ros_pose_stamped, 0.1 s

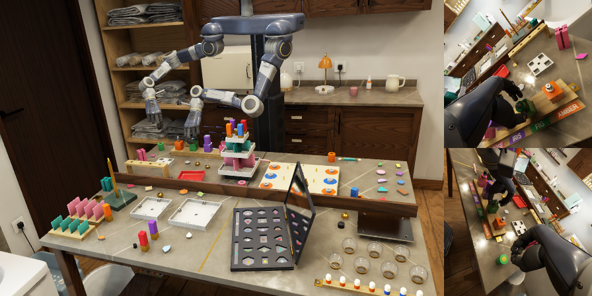R 465 -299 133, 2 4 -100, 50 87 4, 5, tips 15 35 124, 24 53 125, 6 55 125, -10 42 59, -22 40 54. L 433 -92 86, 0 2 -100, -94 -35 -1, 32, tips 15 -23 125, 24 -70 125, 6 -70 126, -10 -40 66, -22 -39 60. Base. Camera 1541 1138 752, -67 -62 -40, -65 76 -9
right_pose: {position: {x: 0.4649, y: -0.2994, z: 0.1333}, orientation: {x: 0.258, y: 0.966, z: 0.021, w: 0.005}}
right_gripper: {position: 0.0046}
right_thumb: {thumb_x: 0.0152, thumb_y: 0.0347, thumb_z: 0.1243}
right_index: {index_x: 0.0243, index_y: 0.0531, index_z: 0.1254}
right_middle: {middle_x: 0.0061, middle_y: 0.0553, middle_z: 0.1252}
right_ring: {ring_x: -0.0104, ring_y: 0.0419, ring_z: 0.0588}
right_little: {little_x: -0.0218, little_y: 0.0401, little_z: 0.0536}
left_pose: {position: {x: 0.4331, y: -0.0923, z: 0.0864}, orientation: {x: -0.822, y: 0.569, z: 0.006, w: 0.008}}
left_gripper: {position: 0.0322}
left_thumb: {thumb_x: 0.0154, thumb_y: -0.0230, thumb_z: 0.1247}
left_index: {index_x: 0.0241, index_y: -0.0703, index_z: 0.1252}
left_middle: {middle_x: 0.0065, middle_y: -0.0701, middle_z: 0.1256}
left_ring: {ring_x: -0.0097, ring_y: -0.0401, ring_z: 0.0660}
left_little: {little_x: -0.0215, little_y: -0.0387, little_z: 0.0595}
base: {forward: 0.0000, left: 0.0000, turn_left: 0.000}

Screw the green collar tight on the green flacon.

right_pose: {position: {x: 0.4647, y: -0.2994, z: 0.1333}, orientation: {x: 0.258, y: 0.966, z: 0.021, w: 0.005}}
right_gripper: {position: 0.0000}
right_thumb: {thumb_x: 0.0167, thumb_y: 0.0406, thumb_z: 0.1226}
right_index: {index_x: 0.0230, index_y: 0.0487, index_z: 0.1237}
right_middle: {middle_x: 0.0059, middle_y: 0.0542, middle_z: 0.1246}
right_ring: {ring_x: -0.0106, ring_y: 0.0420, ring_z: 0.0585}
right_little: {little_x: -0.0211, little_y: 0.0401, little_z: 0.0544}
left_pose: {position: {x: 0.4310, y: -0.0930, z: 0.0867}, orientation: {x: -0.858, y: 0.514, z: 0.011, w: 0.012}}
left_gripper: {position: 0.0207}
left_thumb: {thumb_x: 0.0154, thumb_y: -0.0295, thumb_z: 0.1238}
left_index: {index_x: 0.0241, index_y: -0.0656, index_z: 0.1253}
left_middle: {middle_x: 0.0065, middle_y: -0.0647, middle_z: 0.1248}
left_ring: {ring_x: -0.0098, ring_y: -0.0400, ring_z: 0.0655}
left_little: {little_x: -0.0214, little_y: -0.0388, little_z: 0.0596}
base: {forward: -0.0001, left: 0.0000, turn_left: 0.000}
